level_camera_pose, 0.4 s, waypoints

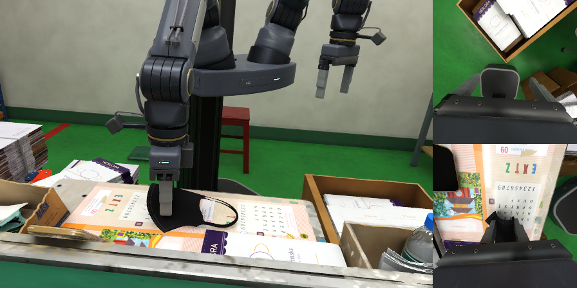R -72 330 511, 0 100 0, -6 0 100, 36. L 325 185 865, 0 100 0, -76 0 -65, 110. Camera 1062, 2 38 92, 100 -6 0
R482583378500600500494500600036 L581546466500600500424500435110

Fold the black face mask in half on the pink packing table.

R482580378500600500493500600017
